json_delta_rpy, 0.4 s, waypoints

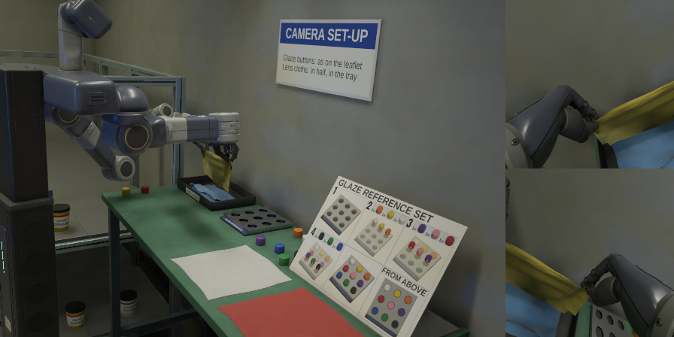R 645 34 182, 40 -1 -92, 90 -22 39, 0, tips 11 45 121, 24 46 124, 5 57 123, -10 43 56, -22 42 51. L 695 231 182, 37 -15 -92, -91 16 -39, 0, tips 16 -31 123, 24 -45 124, 6 -44 124, -10 -43 56, -22 -42 51. Base. Camera -525 -1304 627, 67 69 -26, 73 -68 6

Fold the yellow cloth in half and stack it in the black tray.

{"right": {"position": {"x": 0.3, "y": -2.0, "z": 0.1}, "thumb": {"thumb_x": 9.4, "thumb_y": 32.6, "thumb_z": -20.0}, "index": {"index_x": -7.9, "index_y": -19.5, "index_z": -10.6}, "middle": {"middle_x": -0.2, "middle_y": -14.0, "middle_z": -7.5}, "ring": {"ring_x": -0.1, "ring_y": 0.0, "ring_z": 0.0}, "little": {"little_x": 0.5, "little_y": -0.2, "little_z": 0.1}}, "left": {"position": {"x": -0.3, "y": -0.6, "z": 1.0}, "rotation": {"roll": 0.0, "pitch": 0.3, "yaw": 0.0}, "thumb": {"thumb_x": 4.6, "thumb_y": -41.1, "thumb_z": -21.7}, "index": {"index_x": -8.5, "index_y": 18.4, "index_z": -10.4}, "middle": {"middle_x": -3.0, "middle_y": 17.7, "middle_z": -12.8}, "ring": {"ring_x": -0.5, "ring_y": 0.4, "ring_z": 0.2}, "little": {"little_x": 0.7, "little_y": 0.8, "little_z": 0.7}}}
